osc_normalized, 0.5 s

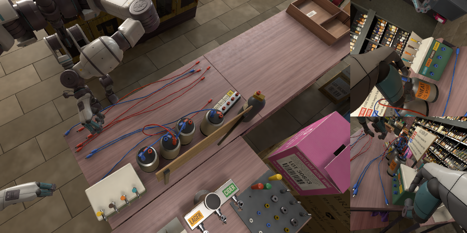R 908 -416 262, 10 22 -97, 40 88 24, 10, tips 24 36 133, 26 80 135, 8 54 93. L 782 -84 273, 51 32 -79, -82 47 -33, 11, tips 24 -36 133, 26 -80 135, 9 -54 93. Base. Camera 1241 -34 1184, -30 27 -91, 58 81 4

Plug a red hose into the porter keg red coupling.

[0.000, 0.000, 0.000, 0.000, 0.000, 0.000, 0.82, 0.000, 0.000, 0.000, 0.000, 0.000, 0.000, 0.000, 0.000, 0.000, -0.206, -0.382, -0.243, -0.385, 0.278, 0.311, 0.83, 0.000, 0.000, 0.000, 0.000, 0.000, 0.000, 0.000, 0.000, 0.000, 0.000, 0.000, 0.000]
